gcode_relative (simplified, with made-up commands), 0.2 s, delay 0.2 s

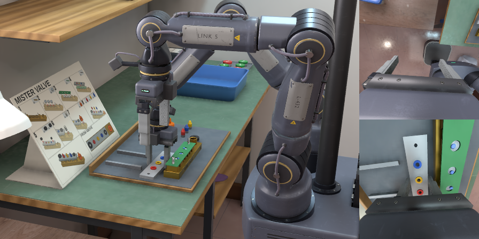R 482 -87 829, 0 0 -100, -100 3 0, 46. L 327 362 1135, 0 0 -100, 0 -100 0, 110. Base. Camera -96 1501 1630, 29 -89 -36, -95 -31 2

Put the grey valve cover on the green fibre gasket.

T1 G91 G1 X-2.9 Y-2.7 Z26.5 A0.0 B0.0 C0.0 S39.8
